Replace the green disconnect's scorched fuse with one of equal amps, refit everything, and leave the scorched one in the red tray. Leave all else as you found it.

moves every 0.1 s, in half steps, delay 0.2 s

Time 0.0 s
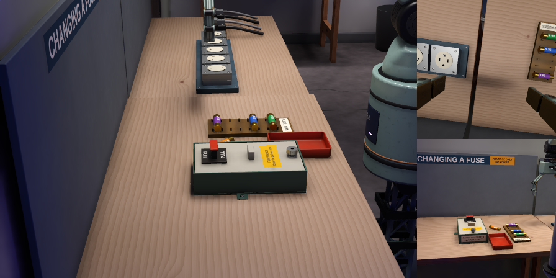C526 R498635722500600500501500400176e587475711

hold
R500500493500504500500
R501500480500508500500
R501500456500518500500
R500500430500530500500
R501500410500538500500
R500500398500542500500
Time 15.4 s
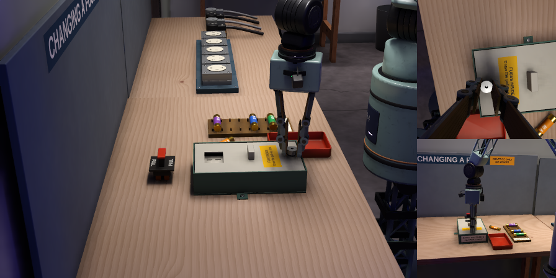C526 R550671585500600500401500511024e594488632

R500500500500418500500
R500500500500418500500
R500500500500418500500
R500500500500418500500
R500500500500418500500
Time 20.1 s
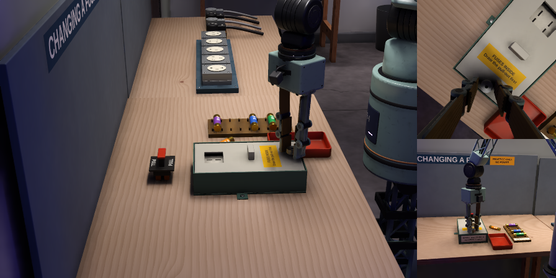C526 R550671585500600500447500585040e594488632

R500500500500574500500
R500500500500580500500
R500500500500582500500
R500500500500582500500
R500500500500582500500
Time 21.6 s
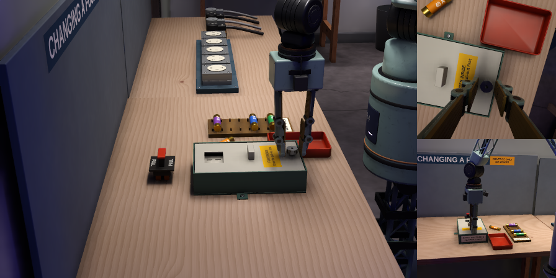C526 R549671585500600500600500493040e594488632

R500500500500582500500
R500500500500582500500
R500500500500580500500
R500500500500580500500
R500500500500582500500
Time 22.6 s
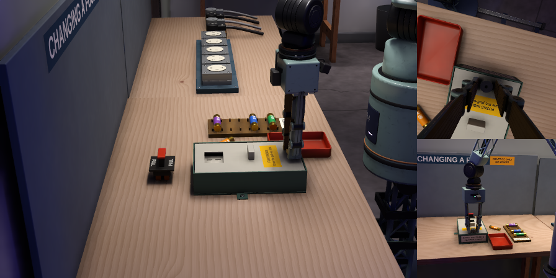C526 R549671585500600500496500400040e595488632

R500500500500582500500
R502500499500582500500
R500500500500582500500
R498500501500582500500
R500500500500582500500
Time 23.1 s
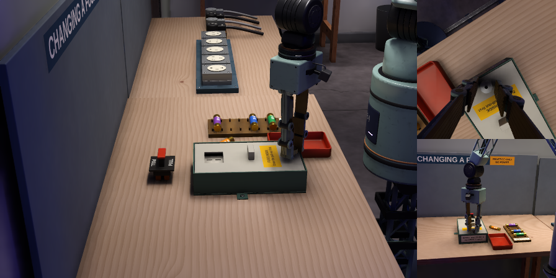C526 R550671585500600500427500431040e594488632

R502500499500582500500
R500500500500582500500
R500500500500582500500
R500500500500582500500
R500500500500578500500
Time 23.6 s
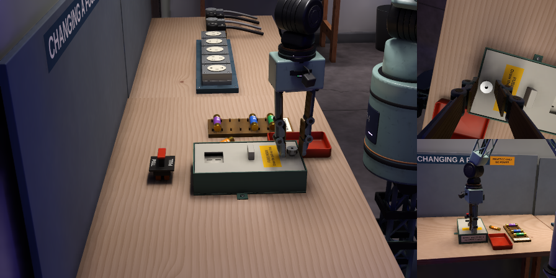C526 R550671585500600500400500494040e594488632

R500500500500566500500
R500500500500550500500
R500500500500526500500
hold
hold
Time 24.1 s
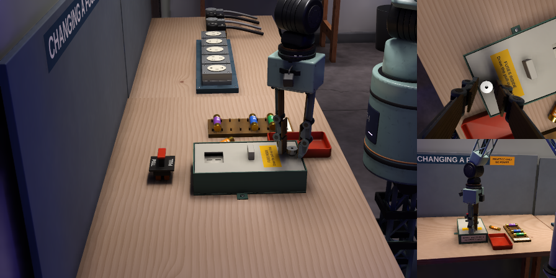C526 R550671585500600500415500552040e594488632

R500500500500498500460
hold
R500500500500500500500
hold
hold
hold
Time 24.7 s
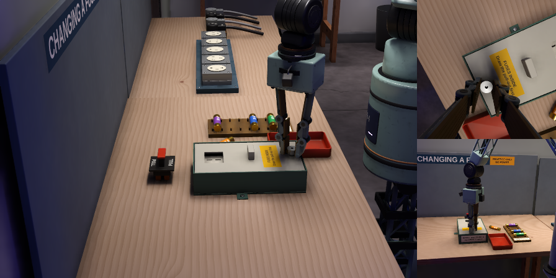C526 R550671585500600500414500552027e594488632

R500500500500496500500
R500500500500478500500
R500500500500458500500
R500500500500438500500
R500500500500424500500
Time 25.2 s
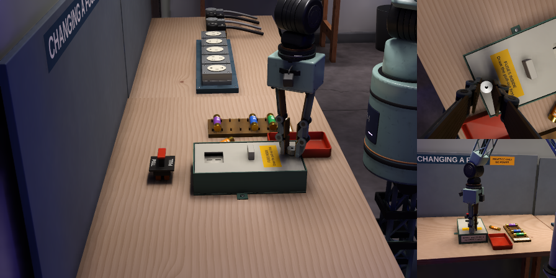C526 R550671585500600500409500542026e594488632

R500500500500418500500
R500500500500418500500
R500500500500418500500
R500500500500418500500
R500500500500418500500
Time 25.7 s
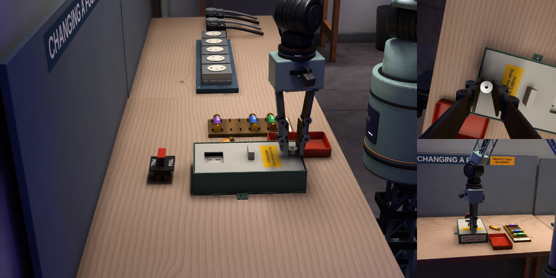C526 R550671585500600500404500472026e594488632

R500500500500418500500
R500500500500418500500
R500500500500418500500
R500500500500418500500
R500500500500418500500
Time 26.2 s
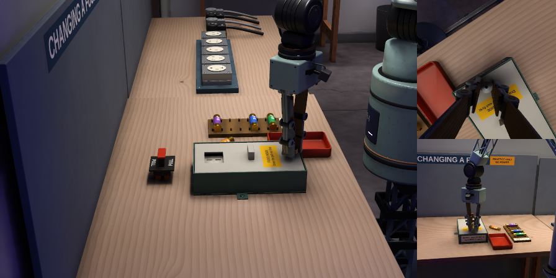C526 R550671585500600500451500413026e594488632

R500500500500418500500
R500500500500418500500
R500500500500418500500
R500500500500418500500
R500500500500418500500
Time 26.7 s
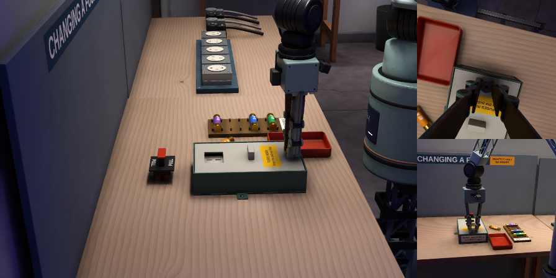C526 R550671585500600500525500403026e595488632

R500500500500418500500
R499500498500418500500
R499500498500418500500
R499500498500418500500
R500500500500418500500
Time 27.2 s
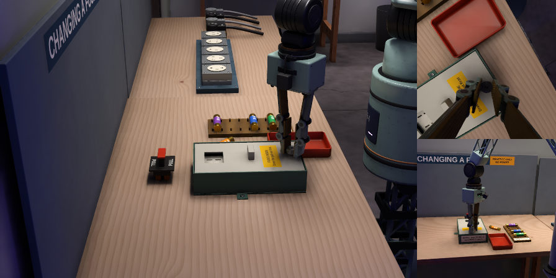C526 R550671585500600500581500442026e595488632

R500500500500418500500
R500500500500418500500
R500500500500418500500
R500500500500418500500
R502498499500418500500
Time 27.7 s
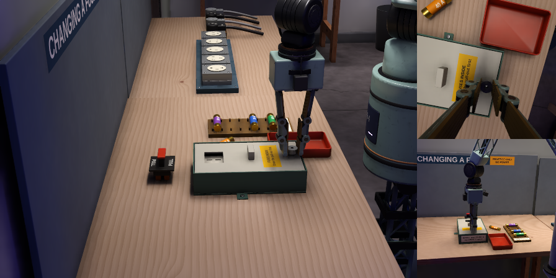C526 R550671585500600500599500515026e595488632

R502498499500418500500
R500498500500418500500
R500496500500418500500
R500496500500418500500
R502496499500418500500
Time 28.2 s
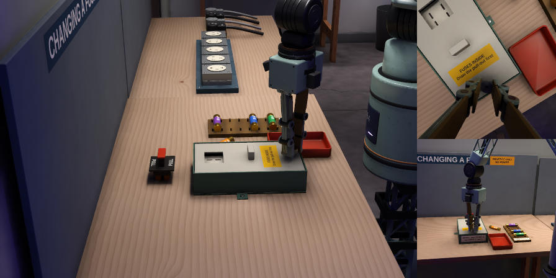C526 R549671585500600500554500584026e595488632

R502494499500418500500
R502494499500418500500
R500494500500418500500
R500492500500424500500
R500492500500438500500
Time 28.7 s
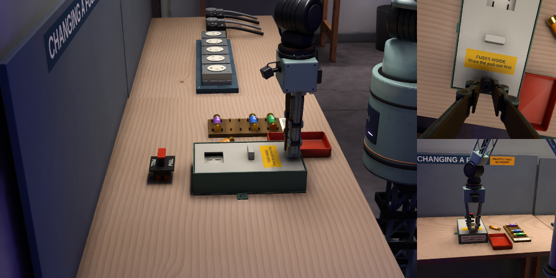C526 R549671585500600500488500599026e595488632

R502492499500458500500
hold
R500492500500496500500
hold
hold
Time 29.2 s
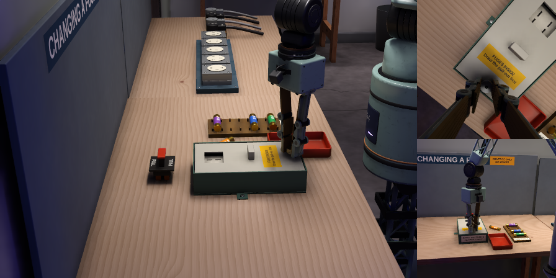C526 R550671585500600500443500582026e595488632

R500492500500500500514
hold
hold
hold
hold
hold
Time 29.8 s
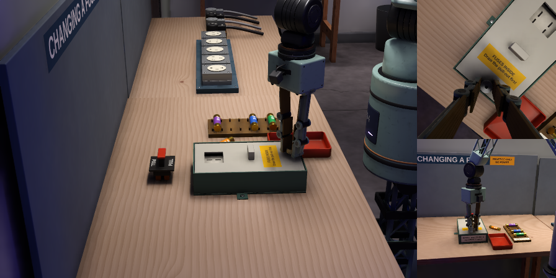C526 R549670585500600500443500582040e595487633

R500502500500510500500
R502500499500528500500
R500500500500548500500
R500500500500568500500
R501500502500578500500
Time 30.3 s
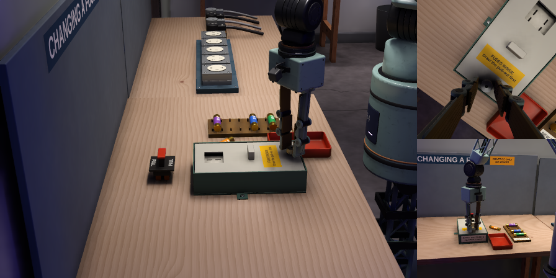C526 R550670585500600500455500589040e595487633

R500500500500582500500
R500500500500582500500
R500500500500582500500
R500500500500582500500
R500500500500582500500
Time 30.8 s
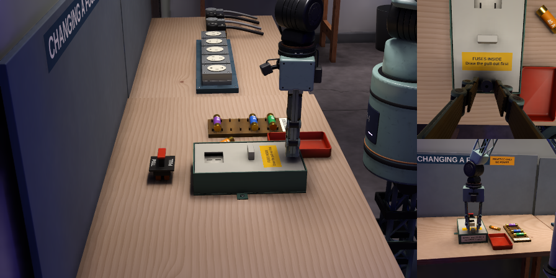C526 R550670585500600500526500596040e595487633

R500500500500582500500
R500500500500582500500
R500500500500582500500
R500500500500582500500
R500500500500582500500
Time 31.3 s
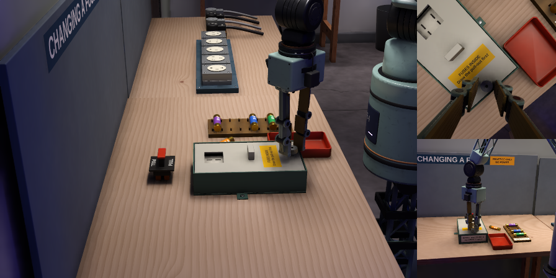C526 R549670585500600500586500551040e595487633

R500500500500582500500
R500500500500582500500
R500500500500582500500
R500500500500582500500
R500500500500582500500
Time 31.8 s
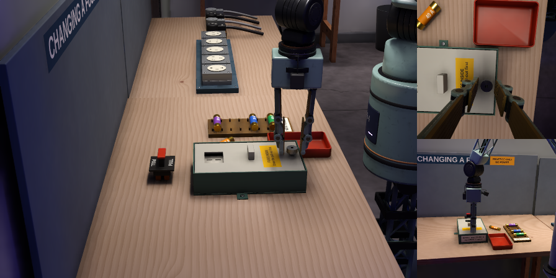C526 R550670585500600500597500476040e595487633

R500500500500582500500
R500500500500582500500
R500500500500580500500
R500500500500580500500
R500500500500582500500
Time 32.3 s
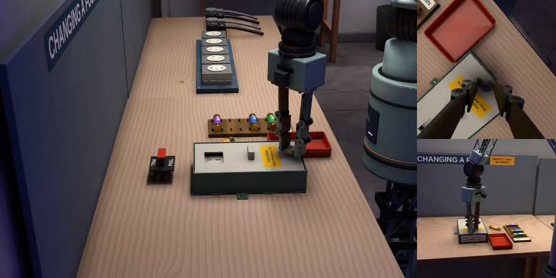C526 R550670585500600500553500415040e595487633

R500500500500582500500
R500500500500582500500
R500500500500582500500
R500502500500582500500
R500502500498582501500
